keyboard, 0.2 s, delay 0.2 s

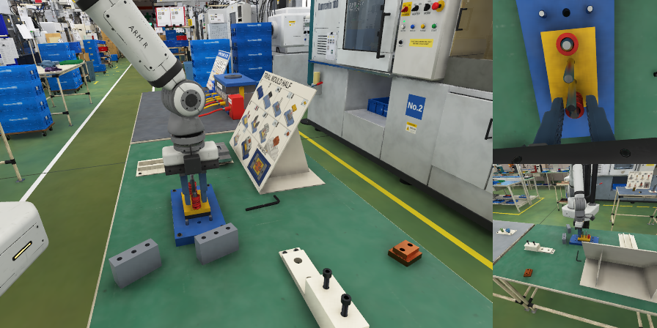R -127 339 595, 0 100 0, 97 0 26, 25. Base. Camera 405, -2 40 91, 100 4 0

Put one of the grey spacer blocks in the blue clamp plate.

> r14 s1 z5
